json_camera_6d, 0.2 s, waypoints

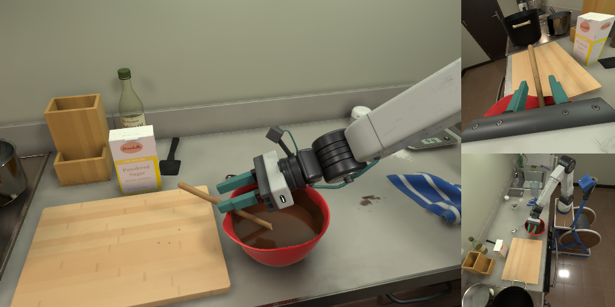R -12 83 645, -92 35 18, -6 -57 82, 42. Camera 578, -1 -82 -57
{"arm": {"position": [-0.012, 0.083, 0.645], "rotation": [-0.385, -0.745, -0.545, -0.057, -0.570, 0.819], "gripper": 0.042}}

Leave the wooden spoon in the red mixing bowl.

{"arm": {"position": [-0.007, 0.069, 0.635], "rotation": [-0.403, -0.740, -0.539, -0.057, -0.567, 0.822], "gripper": 0.048}}
